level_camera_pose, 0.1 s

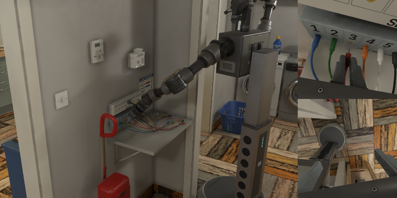R 661 300 2427, 0 100 0, 45 0 89, 110. L -136 860 1957, -55 77 33, 52 0 86, 11. Base. Camera 966, 0 34 94, 100 0 0
R665575857500600500545500589110 L466715739445577533552500586011 B500500500

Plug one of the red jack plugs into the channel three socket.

L465715740445577533552500586000
